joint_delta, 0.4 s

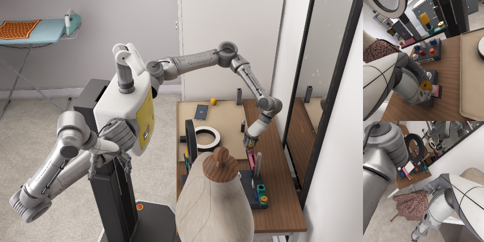R joints 125 147 -66 125 -46 113 158, 129 -427 570, -3 -23 -97, 76 63 -17, 104, tips 9 -10 133, 25 112 135, 7 113 135, -11 113 131. L joints 80 54 -90 90 133 -67 -93, 586 194 174, 0 -1 -100, 63 78 0, 22, tips 15 -29 134, 26 -68 136, 7 -67 135, -11 -47 60. Torso joints 795. Base. Camera 588 -1190 1515, -19 73 -65, 98 22 -4

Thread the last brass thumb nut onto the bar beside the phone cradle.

Rt500500500i500500500m500500500r500500500 L490491502483502491493485t499488497i499507498m500506498r500501500 B500500500
